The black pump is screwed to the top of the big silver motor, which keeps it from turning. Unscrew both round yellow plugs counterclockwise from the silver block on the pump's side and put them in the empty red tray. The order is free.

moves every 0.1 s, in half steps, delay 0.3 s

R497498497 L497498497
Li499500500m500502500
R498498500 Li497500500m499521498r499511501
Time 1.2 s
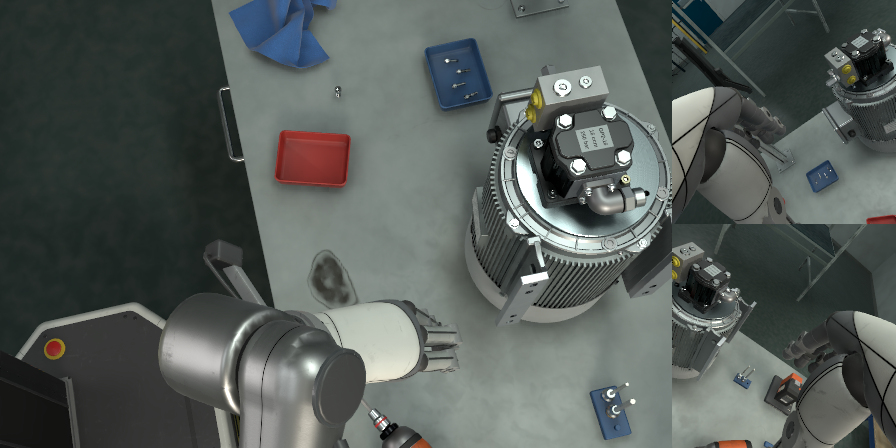C571 R502704290500600500598500522104t509490633i525612635m507613635r489613631e470678200 L475705405500600500403500478104t509510633i525388635m507387635r489387631e388687457

L498498500i494500500m498547484r499545493
Li493500500m500557458r500562468
Lm502539455r501551444
Lm502515470r502521452
Lm501503488
Lm500501494r500500493
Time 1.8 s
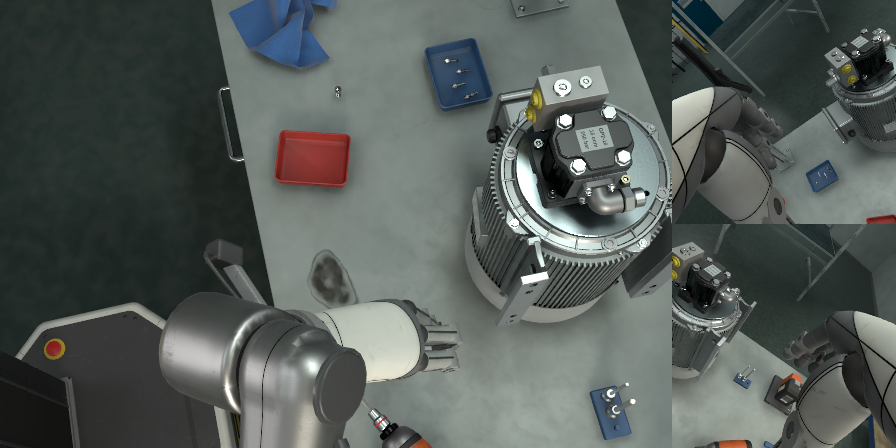C571 R502704290500600500598500522104t509490633i525612635m507613635r489613631e470678200 L475705406500600500403500478081t509510633i519387634m505438615r487435620e388687457

Lm500500495
L499500496500502500500
L500504490500506500500
L506512481500516502500e511504498
L511522470499526504500e515504497
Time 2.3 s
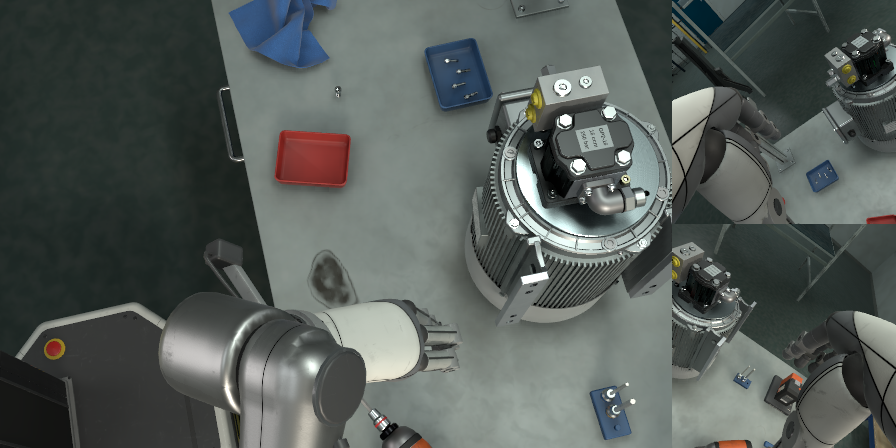C571 R502704290500600500598500522104t509490633i525612635m507613635r489613631e470678200 L475705406500600500403500478073t509510633i517389635m507453582r489457572e388687457

L516530456497536503500e519508496
L521538445495546503500e522506495
L523546433493556503500e526506494
L523550425492562498500e530512493
L525554417490568492500e533514491
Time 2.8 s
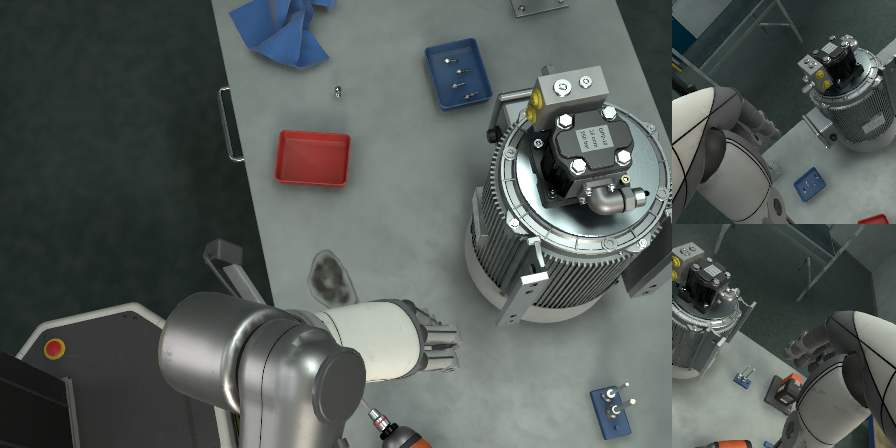C571 R502704290500600500598500522104t509490633i525612635m507613635r489613631e470677200 L478710399498600499400498496073t509510633i517389635m507453580r489457572e391688456

R497498497 L526556412485570484500e533510489
L527554408483570478500e535514489
L529552408480568471500e540516486
L533550409478562462500e540514485
L535548416476554453500e541508481
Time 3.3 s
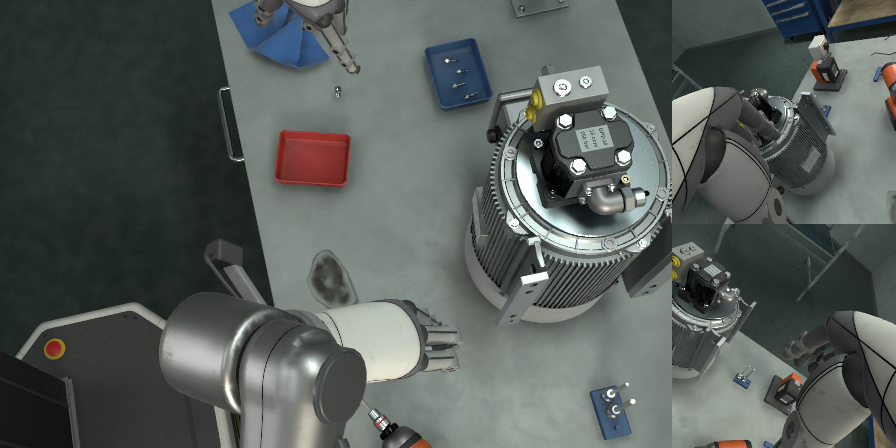C571 R502704290500600500598500522104t509490633i525612635m507613635r489613631e470678200 L485724379499600494414502551073t509510633i517389635m507453580r489457572e399690454

L540544425477544448500e541508481
L547542437480532442500e544512479
L550540452484522437500e542512479
L554540469488510434500e540512478
L558540488495498433500e543510475
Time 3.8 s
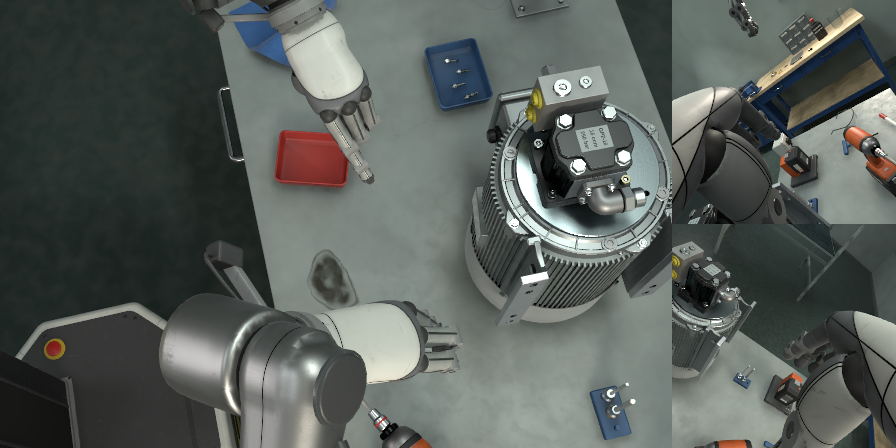C571 R502704290500600500598500522104t509490633i525612635m507613635r489613631e470678200 L496737356525592471460537584073t509510633i517389635m507453580r489457572e409692450

L558538505502488435500e538508478
L556538525510478437500
L552538541518472438500
L545536553525468444500e532502476
L537532564529466451500e532496475
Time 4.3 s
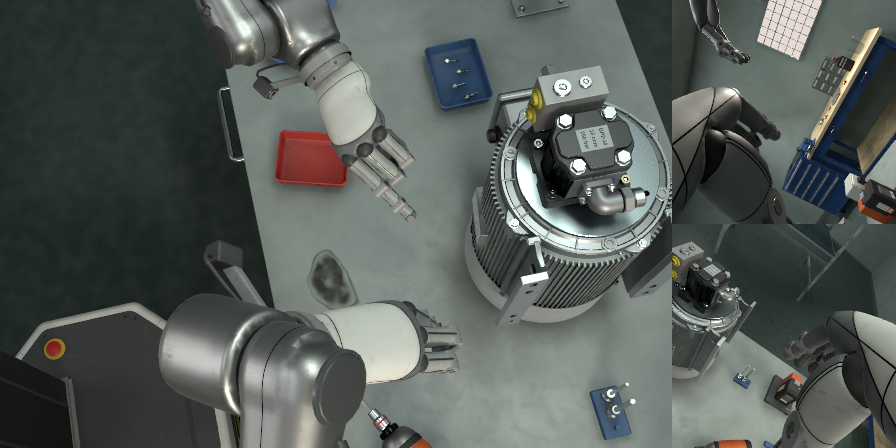C571 R502704290500600500598500522104t509490633i525612635m507613635r489613631e470677200 L513746349568563462494556583073t509510633i517389635m507453580r489457572e419693444

L530526568532466456500e528494478
L521520568534466460500e528500478
L513516562532468468500e525500479
L508510557529472474500e518502486
L502508548525478479500e515502487
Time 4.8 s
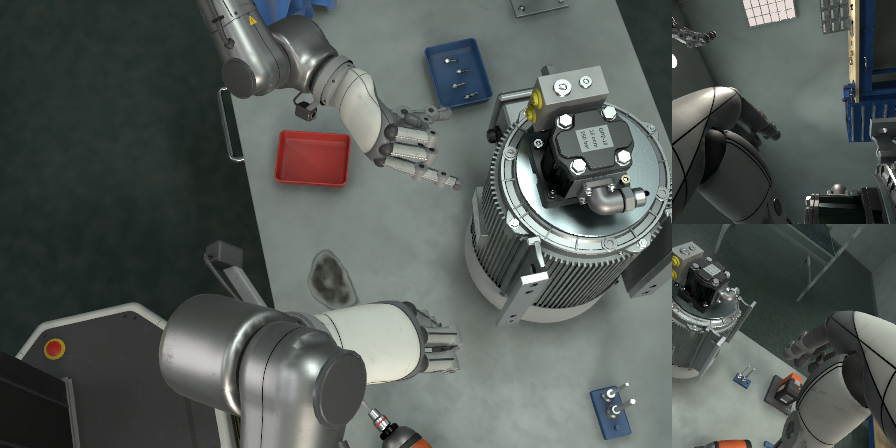C571 R502704289500600500598500522104t509490633i525612635m507613635r489613631e470678200 L526754364596526494495539592073t509510633i517389635m507453580r489457572e426693439

L498506534518484486500e513502489
L499500522510488490500e508502494
Le508502494
L498498502502498498500
hold
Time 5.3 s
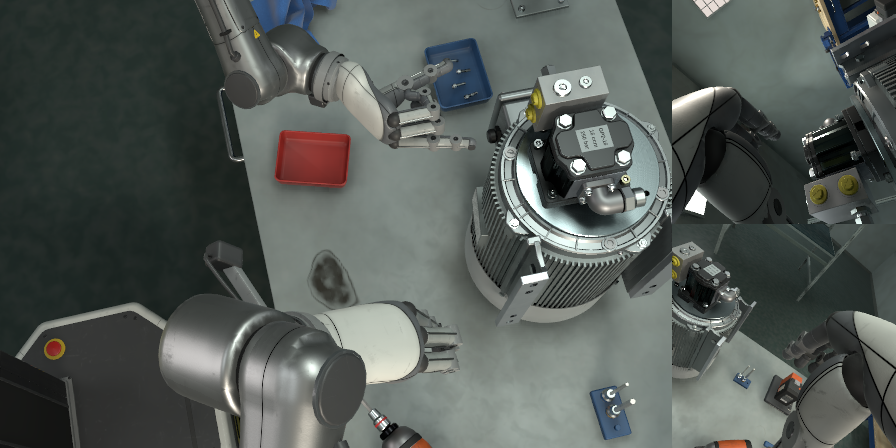C571 R502704290500600500598500522104t509490633i525612635m507613635r489613631e470678200 L529756379598502519481519596073t509510633i517389635m507453580r489457572e429693436

L498498500
hold
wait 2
L494496499
hold
hold
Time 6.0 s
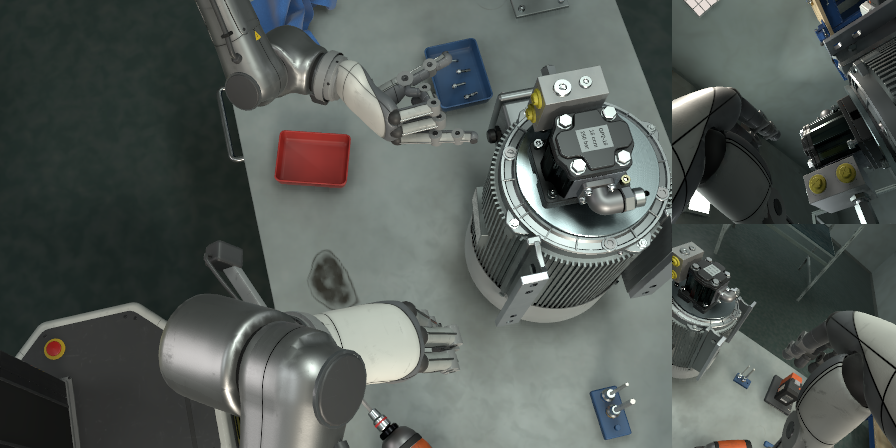C571 R502704290500600500598500522104t509490633i525612635m507613635r489613631e470677200 L529756380598500521479517596073t509510633i517389635m507453580r489457572e430693435

L498498500t500498501i499501500
L504496499504500501500t501494501i500504501
L509496498510502502500t502491500i500506500
L513494497518502504500t502490500i500507499
L517492498523500505500t501494499i500507499
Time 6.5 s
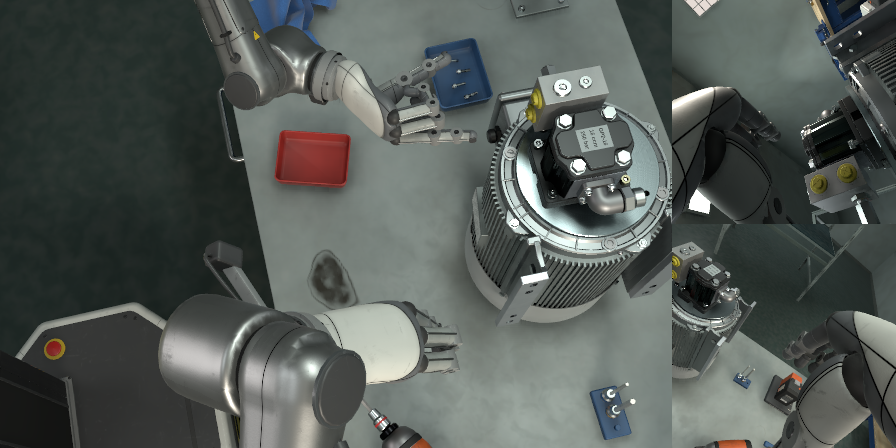C571 R502704290500600500598500522104t509490633i525612635m507613635r489613631e470677200 L529756380598500521479517596071t509509633i516392636m507453580r489457572e430692435

L521490497529500507500t501495499i500507499
L522492495533500507500t501493499i500508496
L522492495535500508500t502491496i500510493
L520492494537500508500t502490492i500510490
L519492496537498510500t502491490i500509492
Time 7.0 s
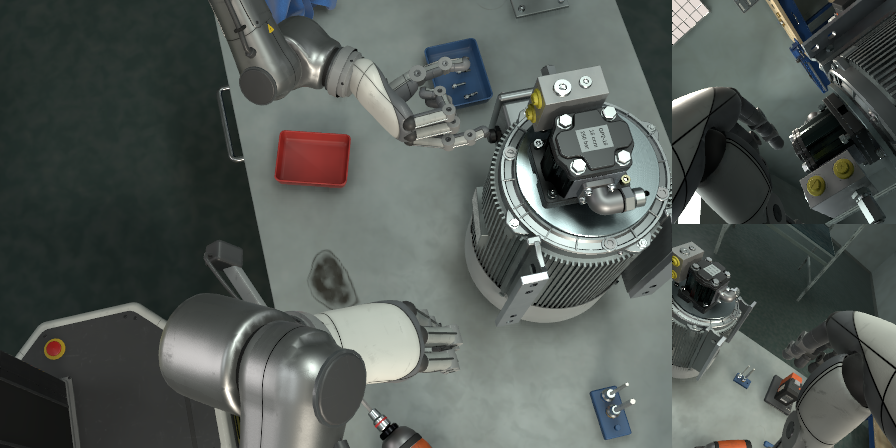C571 R502704290500600500598500522104t509490633i525612635m507613635r489613631e470677200 L534754379598500520480496598051t511496634i516405635m507453580r489457572e433686432

L519492496537498510500t502491493i500509496
L520492494535500510500t502491496
L520490494535500508500t501492499i500504500
L519490496533498507500i501504500
L519492496527498506500t499502502i500501500
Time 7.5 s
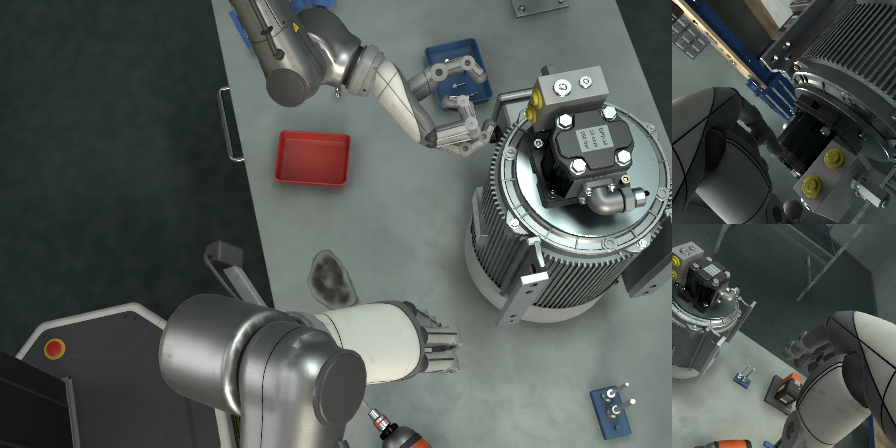C571 R502704289500600500598500522104t509490633i525612635m507613635r489613631e470677200 L540753378598500520481462591027t515480623i517421624m507453580r489457572e439673420

L517494496521498507500t499500501i501508498m500500499r500499498
L513494497517498506500t500499499i500501500m499500500r500500499
L508492500512498503500t501494498i501502499m500500501
L504496501508498502500t501497499i500497501m500500501
L502496500504500501500
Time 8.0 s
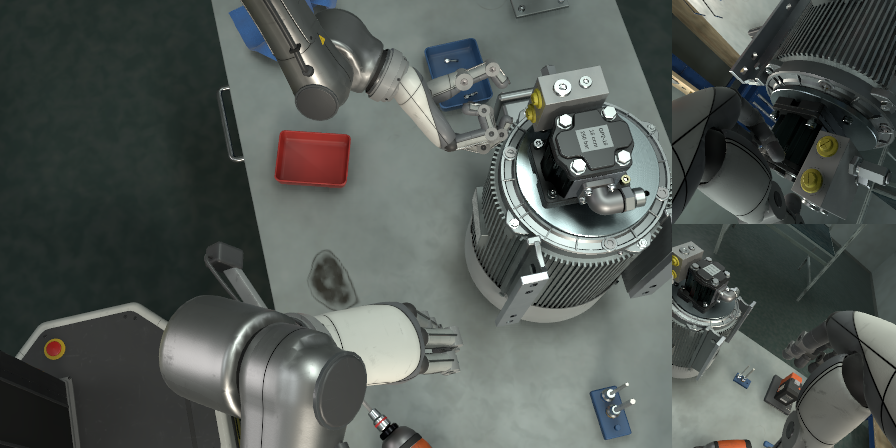C571 R502704289500600500598500522104t509490633i525612635m507613635r489613631e470677200 L546752377598500520484440578019t515476623i518429623m507453580r489456571e445662404

hold
hold
hold
hold
hold
hold
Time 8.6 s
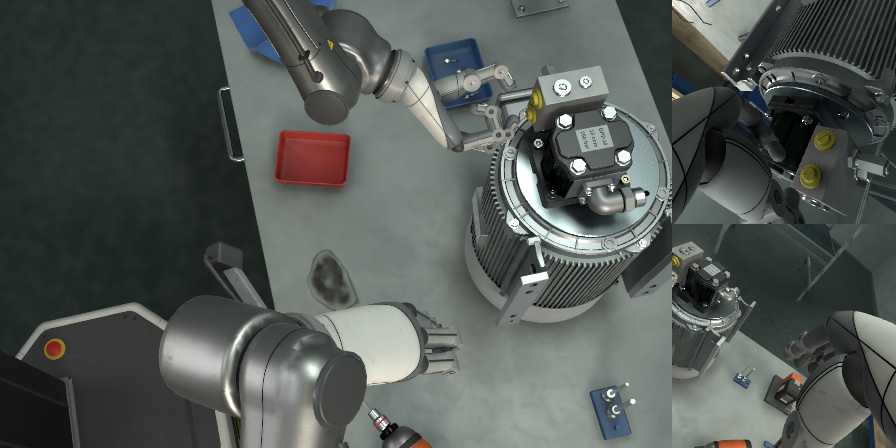C571 R502704289500600500598500522104t509490633i525612635m507613635r489613631e470677200 L547751377598500520484436575017t516472622i518426624m507453580r489457571e446660399

hold
L497500503
L499504506
L501508506
L503508507
L503506505500502500500
L503506505
L501508506
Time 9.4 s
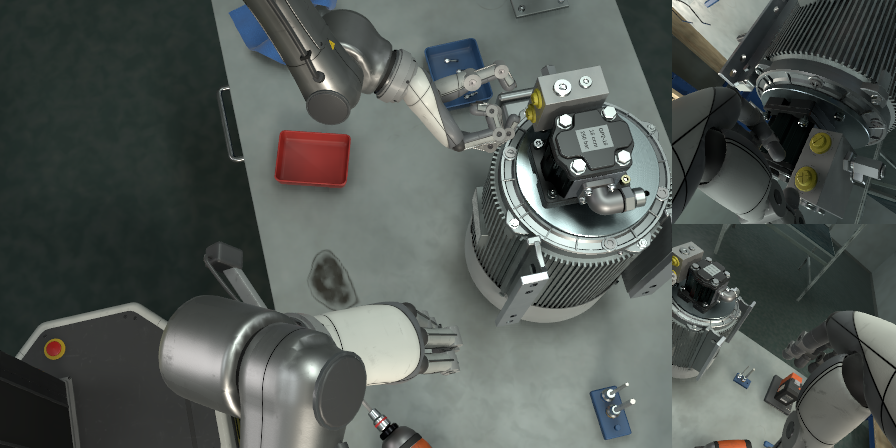C571 R502704289500600500598500522104t509490633i525612635m507613635r489613631e470677200 L548752378598500520484436575017t516472622i518426624m507453580r489457571e446661399

L503504505
L507500504
L508498502
L508498502
L507498504
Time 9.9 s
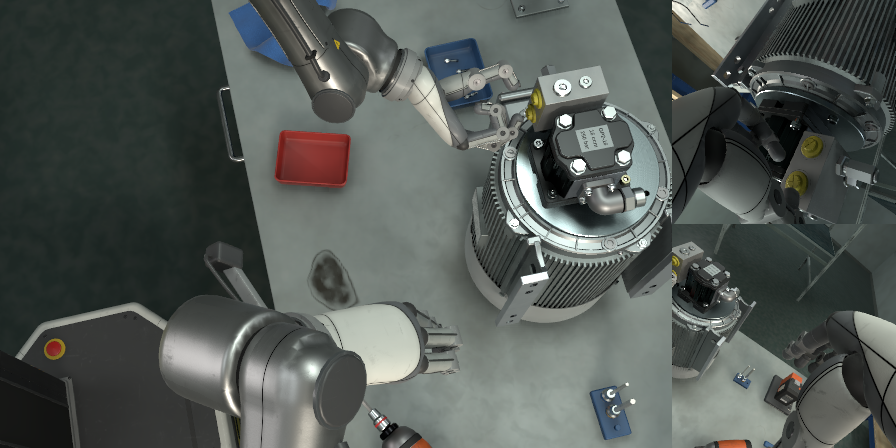C571 R502704289500600500598500522104t509490633i525612635m507613635r489613631e470677200 L549754379598500520485436575017t516472622i518426624m507453580r489457571e447664400

L507498504
L506498501
L506498501
L503498503
L502498502
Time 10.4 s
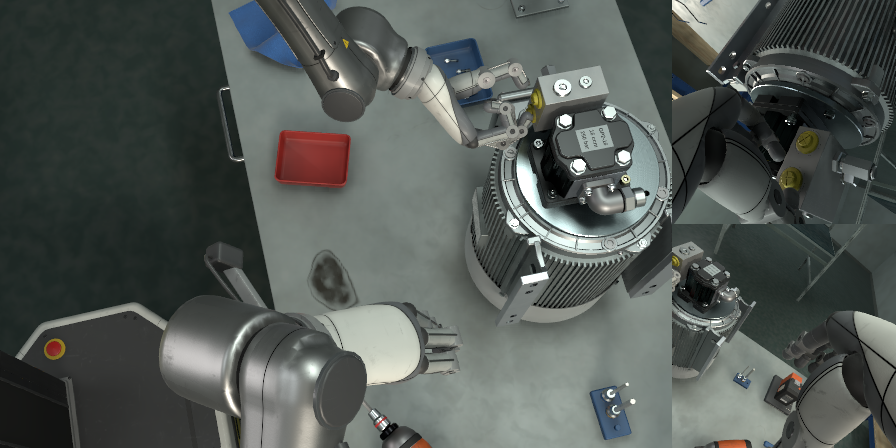C571 R502704289500600500598500522104t509490633i525612635m507613635r489613631e470677200 L552754379598500520485436575017t516472622i518426624m507453580r489457571e448665400

L502498502
L502498502
L503498503
L504498501
L503496503i499500500
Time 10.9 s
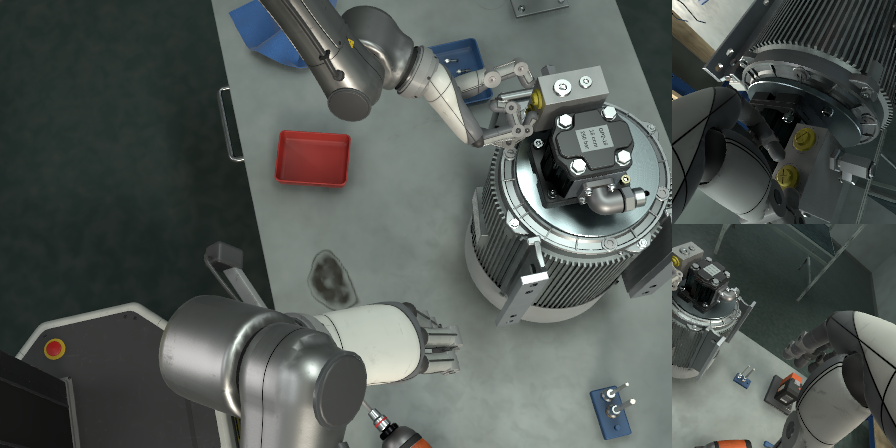C571 R502704289500600500598500522104t509490633i525612635m507613635r489613631e470677200 L554754380598500520485436575017t516472622i518426624m507453580r489457571e448666400

L505496503
L507496504
L498498502i499499501
Li499499502
hold
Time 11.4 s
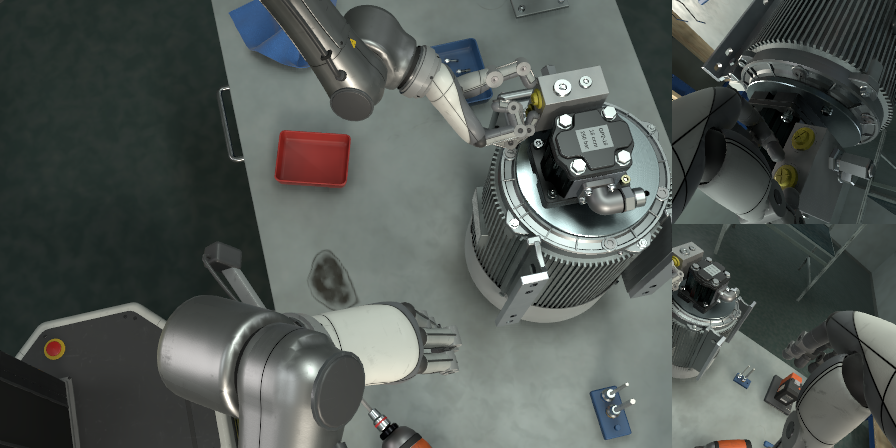C571 R501704289500600500598500522104t509490633i525612635m507613635r489613631e470677200 L555755380598500519486435575016t516472622i518427622m507453580r489457571e449667399

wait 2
Li499498501
L500496502t500498500i500501500
L500496502498500500500t501496500i501505500
L500496502497500497500t501496500
L498496502495500497500t501496500
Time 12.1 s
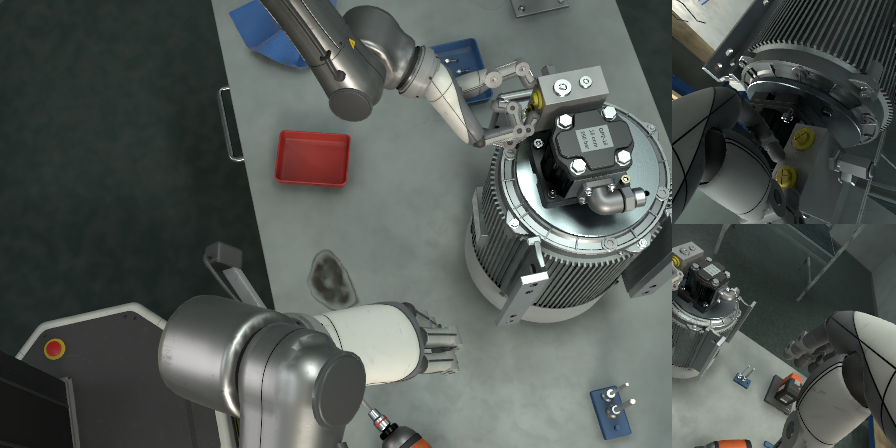C571 R502704289500600500598500522104t509490633i525612635m507613635r489613631e470677200 L554755380598500519485436575016t516472622i517427623m507453580r489457571e449666399

L497496503494500499500t501496500i500504500
L498498502496500499500t501496500i500504500
L498498502496500499500t499500500i499500500
L500498502492500498500t500495498i500504498m500500499r500500499
L500498502490500498500t501494498i501505498m500500498r500499498
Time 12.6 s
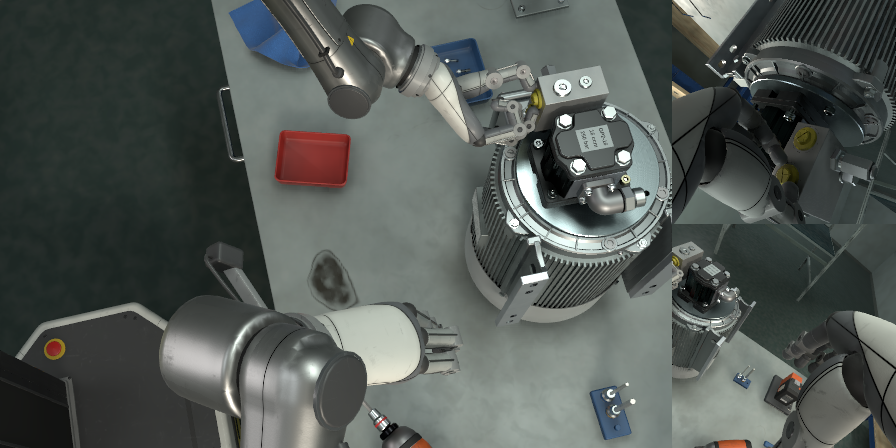C571 R502704289500600500598500522104t509490633i525612635m507613635r489613631e470677200 L554754380598500519485438577008t517467622i518432623m507453580r489457571e448667402

L498498502488500497500m500500497
L498498502487500495500
L498498502487500495500r500500499
L498498502486500497500m500500499
L498498502484500496500t501493498i501506498r500500499
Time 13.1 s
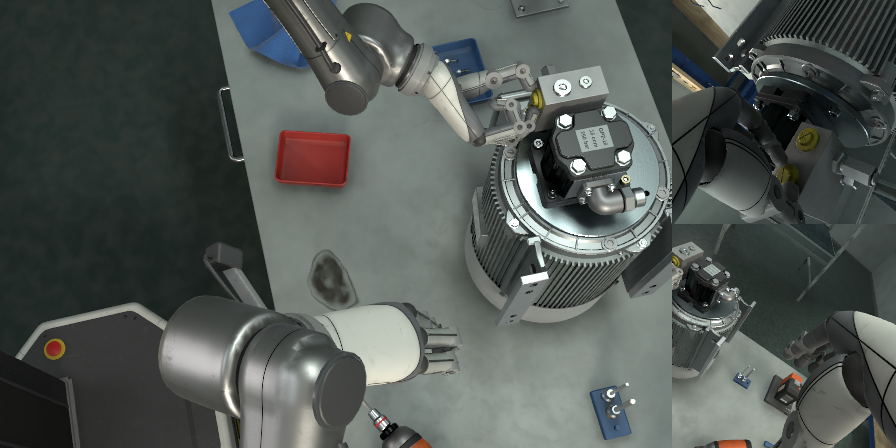C571 R502704289500600500598500522104t509490633i525612635m507613635r489613631e470677200 L554754380598500519484445582008t517467622i519432623m507453578r489456569e447670405

L498498500480500496500
L498498500477502495500t501491498i501508498m500500499r500500499
L498498502471502493500
L498498502463500492500t501490497i501509497m500500498r500500499
L500498502453500489500t501489496i501510496r500500499
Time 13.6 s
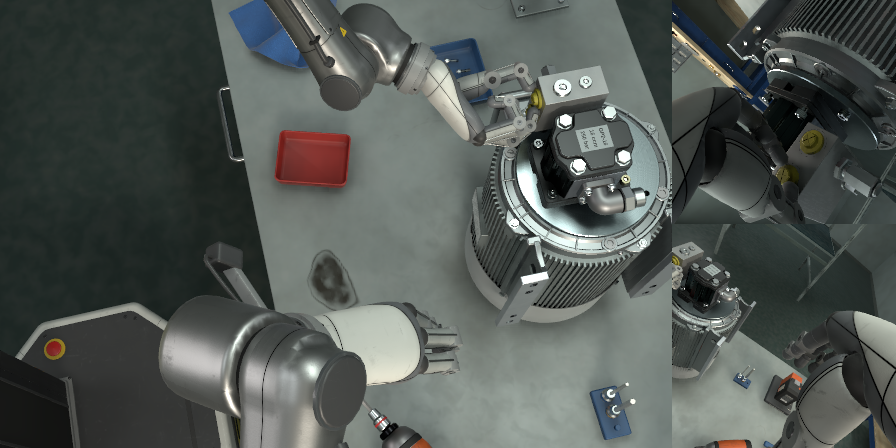C571 R502704289500600500598500522104t509490633i525612635m507613635r489613631e470677200 L554754379598500520482458589008t517467622i519433623m507453577r489456568e445675412

L500498500441500487500t502488496
L500498502428500484500t502487495i501511495r500499499
L500500502412500480500t502486495m500499499
L500502500401500478500e491638502
L500502500395500476500t502485495i502512495r500500499
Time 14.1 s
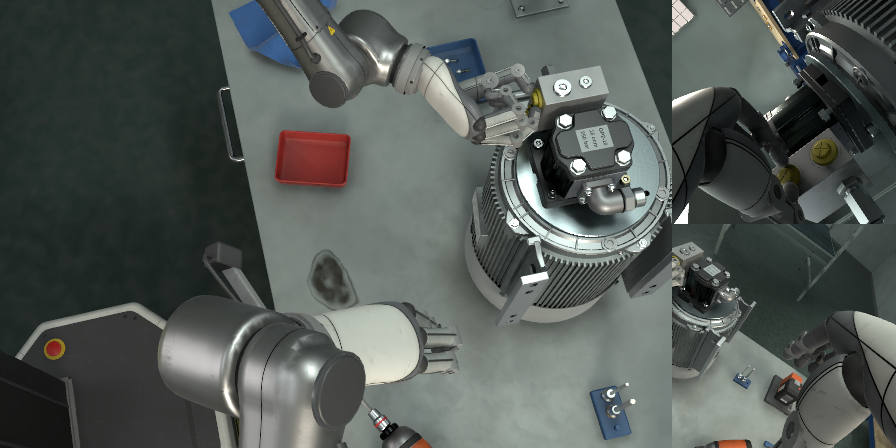C571 R502704289500600500598500522104t509490633i525612635m507613635r489613631e470677200 L554754379598501520480500598008t517467623i519433623m507453574r489456566e440691424

L500500498393500474500t502484494m500500499e504626462
L498502498393500474500t502483494i502513494r500500499
L499500496395500476500t502482494i502514494m500500499r500500499e512604439
L499500496395498476500t502482493m500500499
L499498496393498476500t502481493i502515493r500500499e515582423
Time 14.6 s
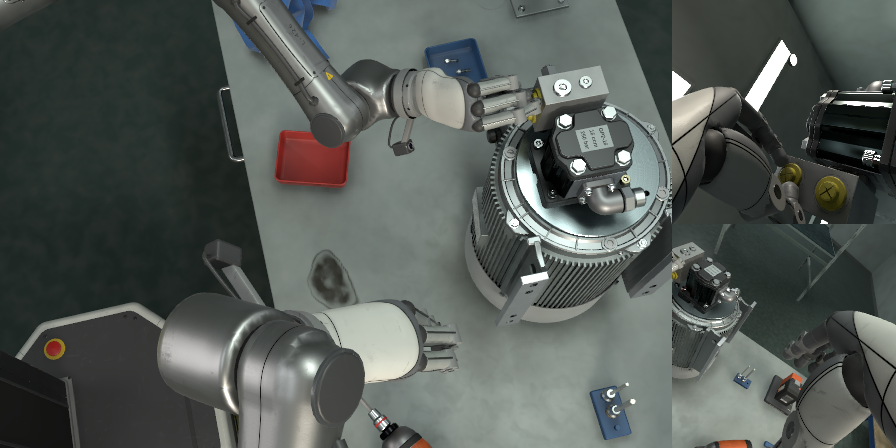C571 R501704290500600500598500522104t509490633i525612635m507613635r489613631e470677200 L554754380598501519488580558008t517467623i519434623m507452573r489455565e437722426

L500498492393498476500t503480492i502515493m500500499
L500496492394498478500t503479491i503516492
L500494492394500478500t503478491m500500499r500499499e514546429
L499494494393500476500t503478491i503517491e515532434
L499492494395498476500t503477491i503518491
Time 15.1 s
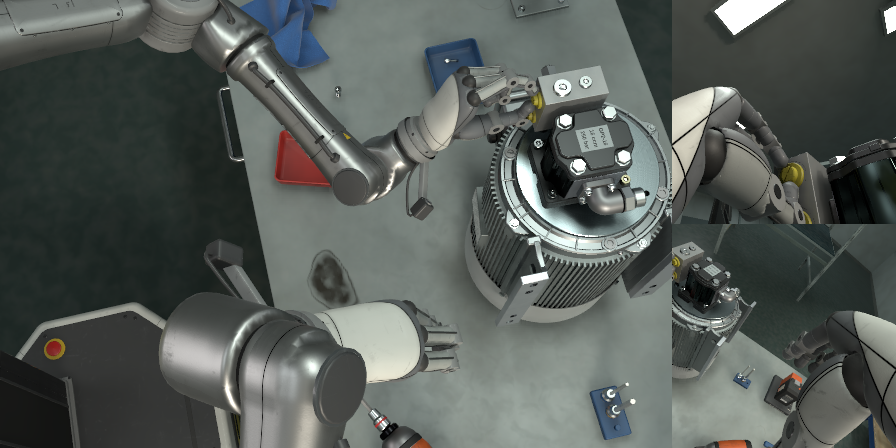C571 R502704290500600500598500522104t509490633i525612635m507613635r489613631e470677200 L554754380598501519506594466008t517467623i518434623m507452572r489455564e438745411

L499490494394498478500t504476490i504519490m500500499r500500499e508524448
L499488496394500478500t503476490e505518458
L500488498395500476500t503475489i504520489e502516464
L500486498395500476500t503475489i502522487m500499499e494530456
L500486500401500478500t503474489r500500499e490534455
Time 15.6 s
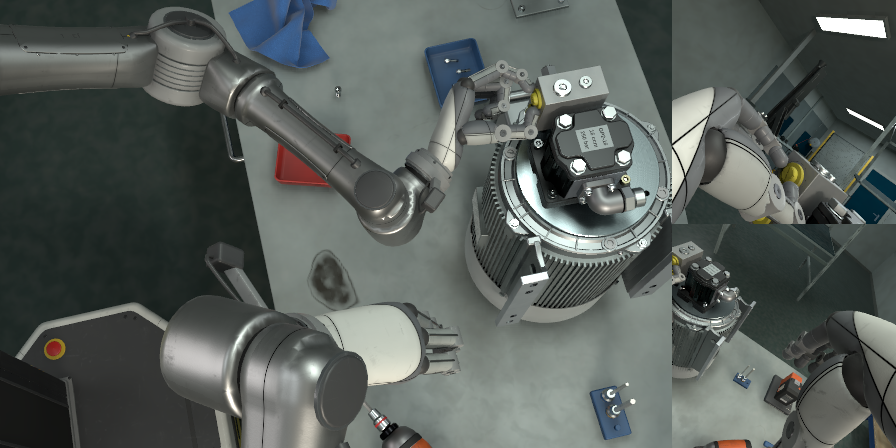C571 R502704289500600500598500522104t509490633i525612635m507613635r489613631e470677200 L554755380598501519518524405008t517467623i520434623m507452570r489454562e439755397

L500488502420500482500t503474488i504523486
L499488504445500488500t503473488i505524486m500500499r500499499
L499488504473500492500t503472488i505525485
R495498503 L499488506491500496500t503472487
Lt502472487m500500499
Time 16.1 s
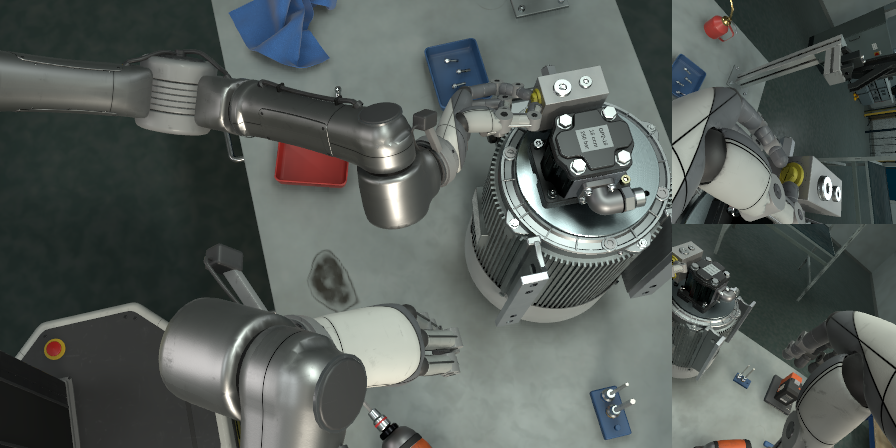C571 R502704289500600501598500522104t509490633i525612635m507613635r489613631e470677200 L554755379598501519516442420008t517467623i519434623m507451569r489454561e436763388

Lt502472487
L495498503500500500500t502472487r500500499
Lt502472487i505525484
Lt502472487
Lt502472487
Lt502472487
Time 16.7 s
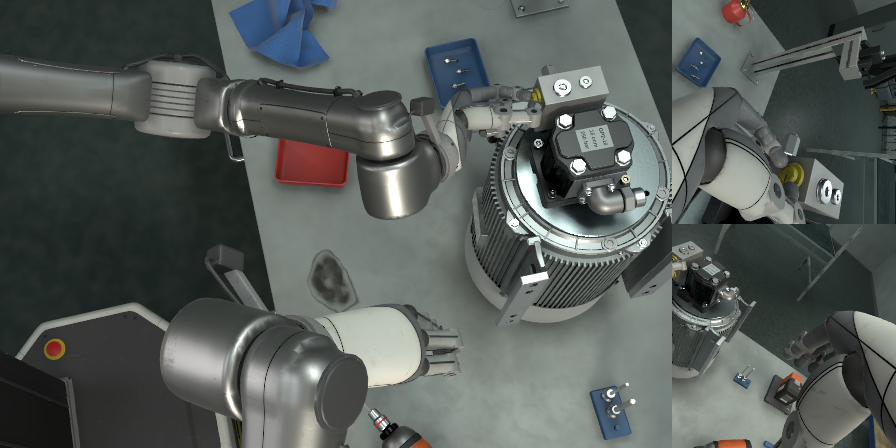C571 R502704289500600501598500522104t509490633i525612635m507613635r489613631e470677200 L554755379598501519515436425008t517467623i518434624m507452568r489453561e436764387

Lt501472487
Lt501472487
Lt501472487
Lt501474489i504523486
L497494503t500488496i501511495
L499490506502500498500t500501500i501500500
L499488506506500499500i501499500
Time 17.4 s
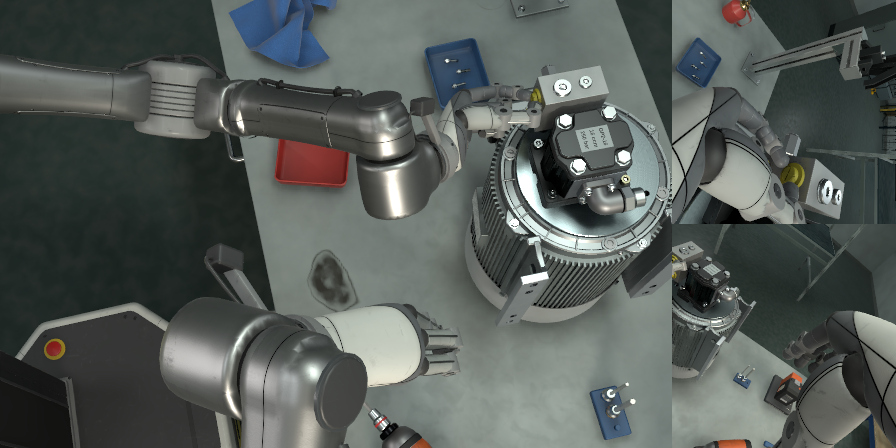C571 R502704289500600500598500522104t509490633i525612635m507613635r489613631e470677200 L554755379598501519515436425008t517467623i519434624m507452568r489453560e436764387

L497490505508500500500t500501500
R497498503 L498496500514500503500t500501500i500498500
L498498498520500504500t500502500i500497500
L498496500532500505500t499505500i499495500m500501502r500501502
L496498499545500508500t500503499i499496500m500501506r500501505
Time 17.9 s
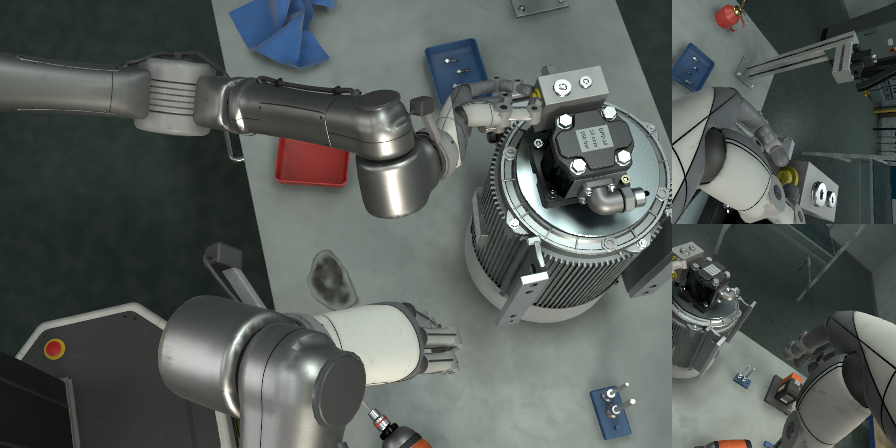C571 R502704289500600500598500522104t509490633i525612635m507613635r489613631e470677200 L554754380598500519515440422010t516469623i519433624m507452568r489453560e436764387

L496498501567500513500i499497500m500502508r500501506e511480517
L498496502586500517500i499499500m500501508r500501506
L498496502598500520500t500499500m500500506r500501505
L498498500600500521500r500502504e504478530
L496498501602502519500r500501503
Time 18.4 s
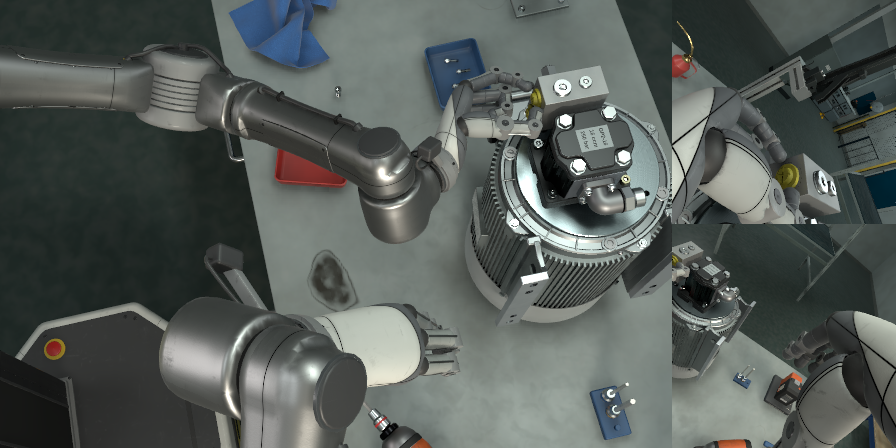C571 R502704289500600500598500522104t509490633i525612635m507613635r489613631e470677200 L554754379598500519519481404015t516472622i518428624m507454575r489455566e437761389

L496498501602502519500e500474543
L498498502600500519500m500500501
L498498502600500519500e499462549
L496500501600502521500
L498498502600502521500e497448561
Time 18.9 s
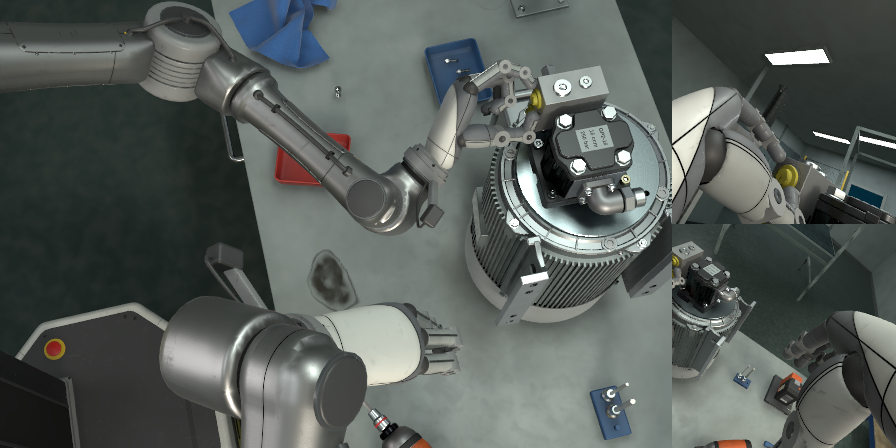C571 R502704289500600500598500522104t509490633i525612635m507613635r489613631e470677200 L554754379598500519513569429015t516471622i518427624m507453579r489457571e437756399

L498500502600502521500
L498498502602502521500e497430561
L498500502602502521500
L498498502600502521500e496410552
L498498500599502522500
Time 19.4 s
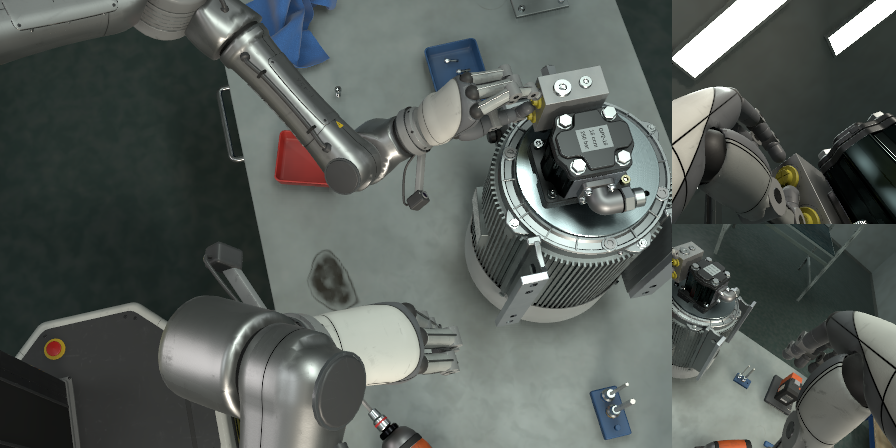C571 R502704289500600500598500522104t509490633i525612635m507613635r489613631e470677200 L554754379598500520497599515014t516471622i518427624m507453580r489456571e436744415

L498496500601502523500e502390535
L496498499601502525500
L498496500601502525500e518372500
L498496498601502525500
L498496498599502524500
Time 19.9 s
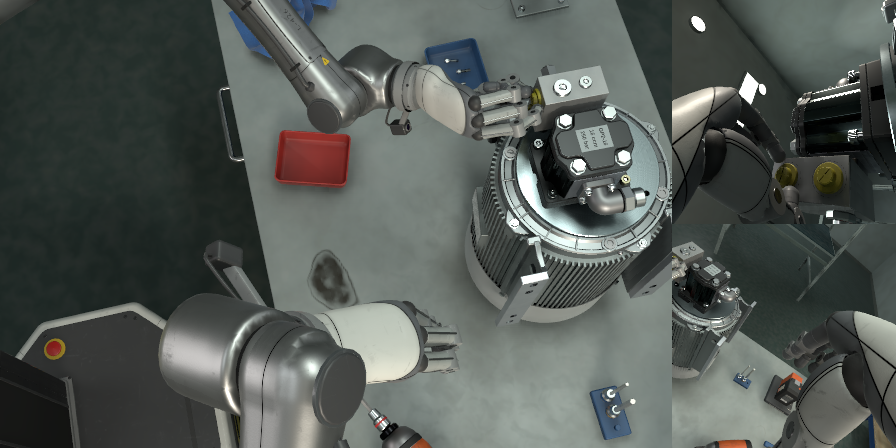C571 R502704290500600500598500522104t509490633i525612635m507613635r489613631e470677200 L554755380598498520482544588014t516471622i518427624m507453580r489456571e435719429

L497494497583500521500
L497494497562498516500
L498496500537498510500
hold
L498498500501498504500
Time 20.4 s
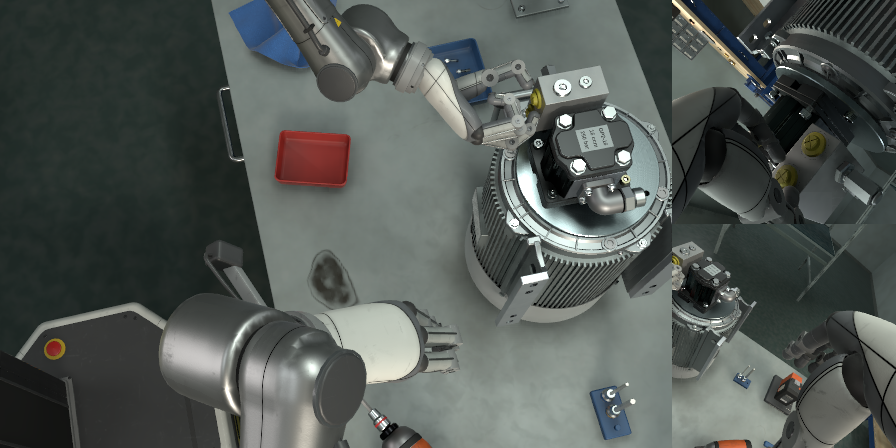C571 R502704289500600500598500522104t509490633i525612635m507613635r489613631e470678200 L554755380598498518483460590014t516471622i518427624m507453580r489456571e441684421

hold
hold
hold
hold
hold
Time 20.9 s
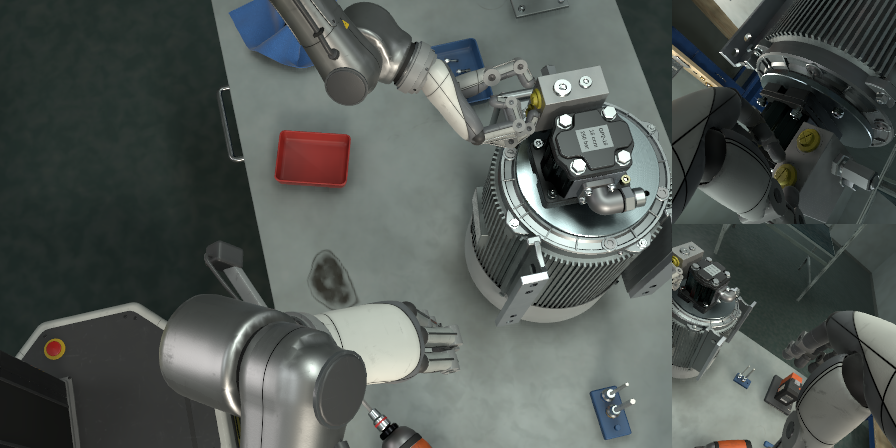C571 R502704290500600500598500522104t509490633i525612635m507613635r489613631e470678200 L554755380598500519484450585014t516471622i518427624m507453580r489456571e444675414

L498496498
hold
hold
L498498500498500500500
L498498500496500499500t500496500i500504500
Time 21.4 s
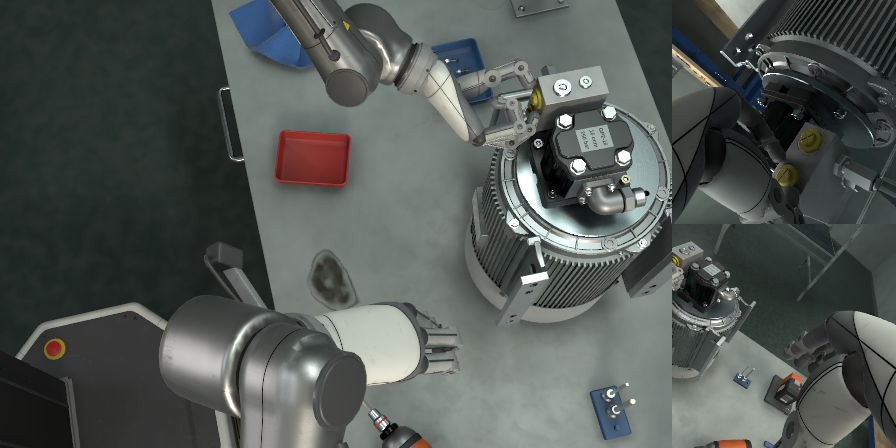C571 R502704289500600500598500522104t509490633i525612635m507613635r489613631e470678200 L554754379598500519484450585014t516471622i518428624m507453580r489456571e444675413

L496498499492500498500t501495500i501505500
L496498501490500498500t501495500
L498500502486500497500t500501500i501505500
L498500500482500496500t500501500i500505500
L498500500471500493500t501497499i500501499
L498498500457500490500t501493498i500503498m500500498r500500498
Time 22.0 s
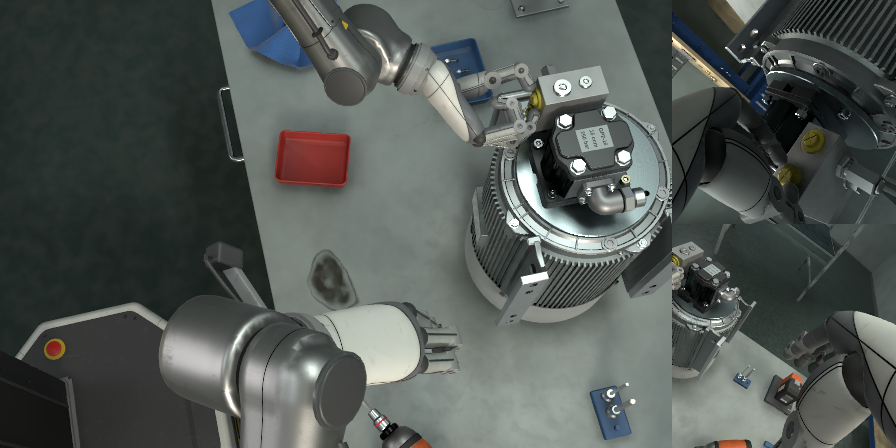C571 R502704289500600500598500522104t509490633i525612635m507613635r489613631e470678200 L554754379598500519483454587009t517468622i519432624m507453580r489456571e444677415

L498498500434500485500t501492498m500500497r500500497
Re503500503 L498498500412500480500m500500497r500500497e466650552
L498500502402502478500m500500497r500499497
L498500500401502478500t501493498m500500497e484642500
L498500498402500478500
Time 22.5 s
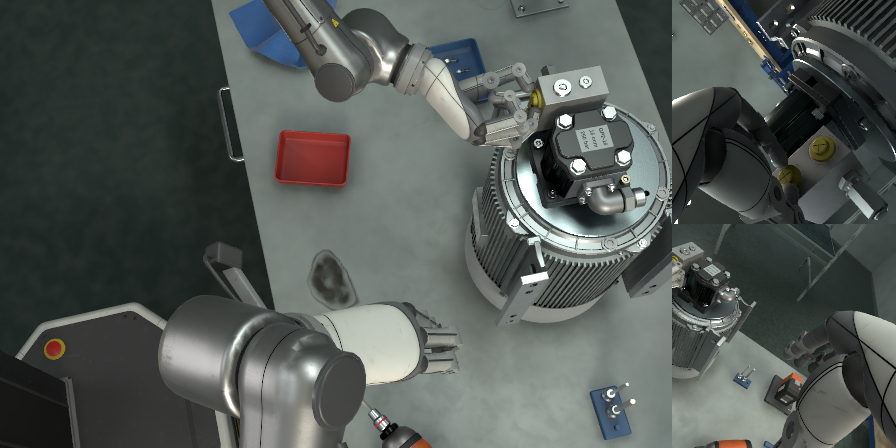C571 R502704289500600500598500522104t509490633i525612635m507613635r489613631e470678200 L554754379598501520480488597009t516469622i519435623m507453578r489456569e439693427

L499500496401500476500
L499500496401500476500e508610444
L499498496401500478500t501492498i501505499m500499498r500500498
L499498496402498478500t501491498i501506498e514586429
L499498496402498478500t501490498i501506498m500499498r500499498
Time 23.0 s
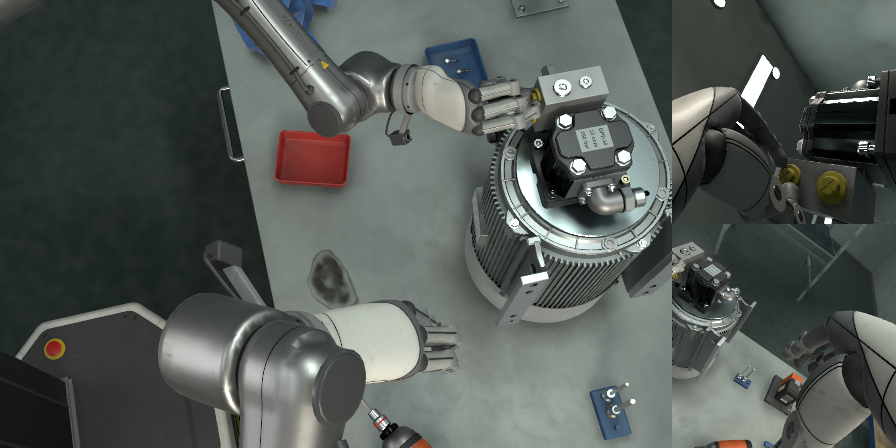C571 R502704290500600500598500522104t509490633i525612635m507613635r489613631e470678200 L554754379598501519486572568008t517468622i518434623m507453575r489455566e433728428

L499498494401500478500t501489497i501507497m500500498r500499498e516566422
L499496494400500479500t501489497i502508497m500500498
L499496494400498479500t501488496i502509496m500500498r500500498e515544423
L499496496400498479500t501487496i502510496m500500498
L499494494402498480500t501487496m500499498r500499498e513528433
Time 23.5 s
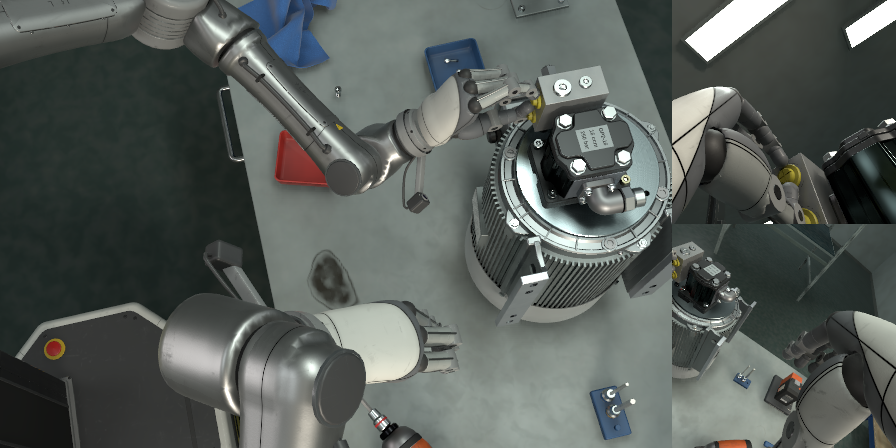C571 R502704290500600500598500522104t509490633i525612635m507613635r489613631e470678200 L554754380598501519502599485008t517467623i518433623m507452572r489455564e435749412

L499494496402498480500t501487496
L501494496401500478500t501487495e510516445
L501494496401500478500t501487495m500500499
L501492496402500480500t501487495
L500492498400500479500t501488496e504512464
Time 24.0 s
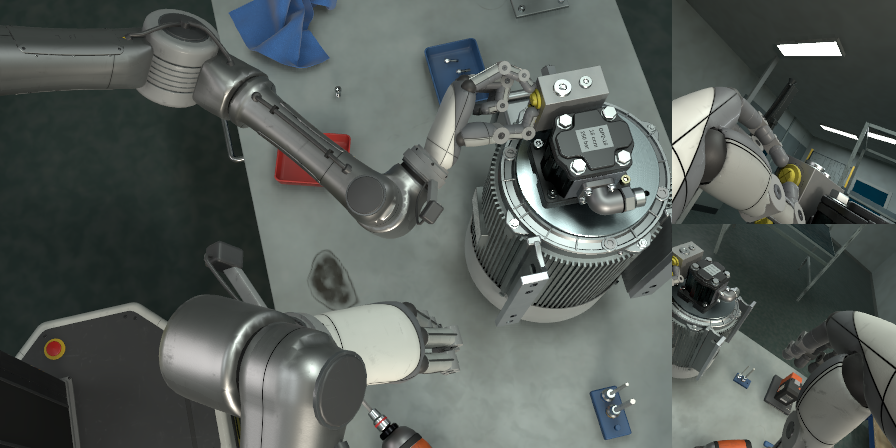C571 R502704289500600500598500522104t509490633i525612635m507613635r489613631e470678200 L554754380598501519516548414009t517467623i519433624m507451569r489454561e436759397

L500492498400500479500t501488496e502510472
L500492498404500480500t501488496e500510473
L500492500422500482500t501488496e497510477
L500494500445500488500t501488496e497506485
L500494500471502493500t501488496
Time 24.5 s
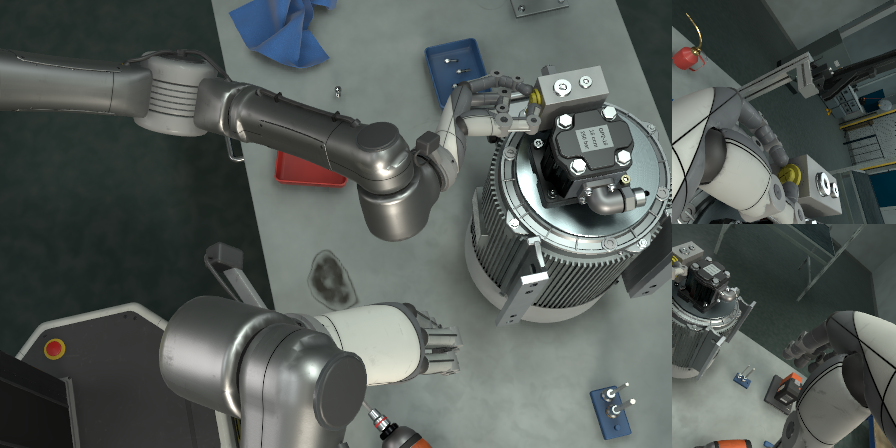C571 R502704289500600500598500522104t509490633i525612635m507613635r489613631e470678200 L554755379598501519518458411009t517467622i519433624m507451568r489453561e436763387

Lt501488496
L500494500498500498500t501488496
Lt501488496
Lt501488496
L498498502500500500500t501488496
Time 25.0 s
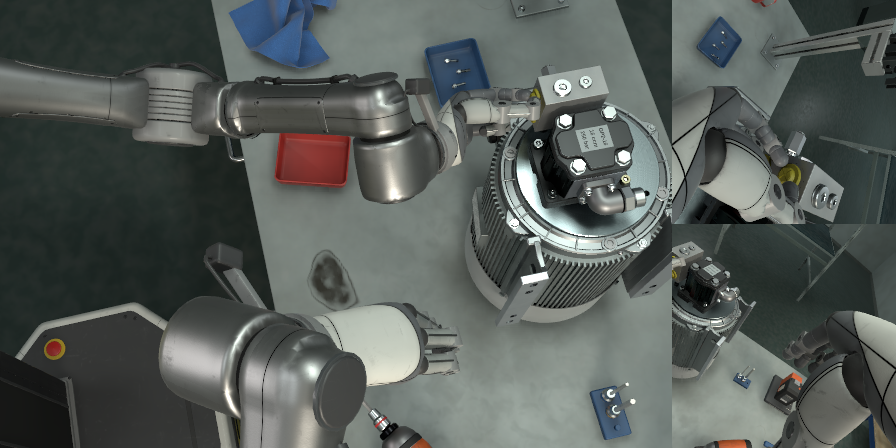C571 R502704289500600500598500522104t509490633i525612635m507613635r489613631e470677200 L554754379598501519513424437008t517467622i519433624m507451568r489453561e435766384

Lt501488495
Lt501488496i501511495
Lt501488496
Lt500490496i501509496
L498496502t500496499i501504499
L500494500504502499500t500501500i501500500
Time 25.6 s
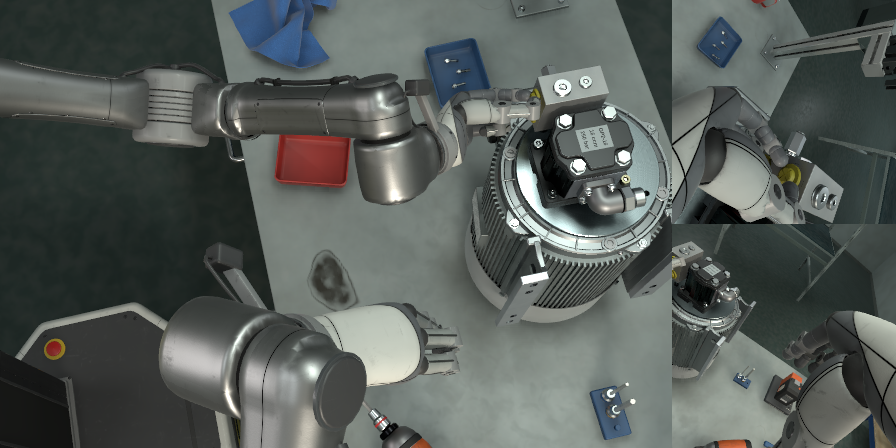C571 R502704289500600500598500522104t509490633i525612635m507613635r489613631e470677200 L554754379598500520513424437008t517467623i518433624m507451568r489453561e435766384

L500494500506502499500i501499500
L498494500508500502500i500499500
L498494500514500503500t500502500i500499500
L498496500520500502500t500503500i500498500
L498498502534500506500t499504500i499496500
L498498502549500509500
